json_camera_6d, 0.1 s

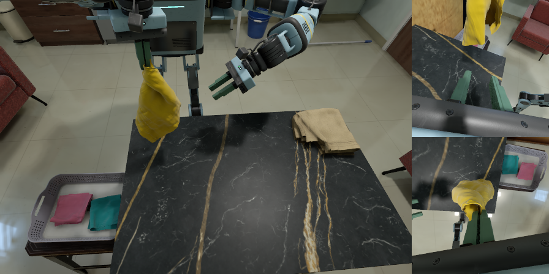R -155 -186 546, -9 65 75, -91 25 -32, 2. L 29 -149 706, -82 50 29, -27 -78 57, 34. Base. Camera 1471, 1 -58 -81
{"right": {"position": [-0.155, -0.186, 0.546], "rotation": [0.401, 0.715, -0.572, -0.912, 0.252, -0.324], "gripper": 0.002}, "left": {"position": [0.029, -0.149, 0.706], "rotation": [-0.512, -0.386, -0.767, -0.268, -0.777, 0.570], "gripper": 0.034}, "base": [0.000, 0.000, 0.000]}

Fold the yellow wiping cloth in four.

{"right": {"position": [-0.155, -0.187, 0.545], "rotation": [0.303, 0.745, -0.594, -0.948, 0.172, -0.268], "gripper": 0.000}, "left": {"position": [0.020, -0.147, 0.700], "rotation": [-0.448, -0.416, -0.791, -0.277, -0.777, 0.566], "gripper": 0.034}, "base": [0.000, 0.000, 0.000]}
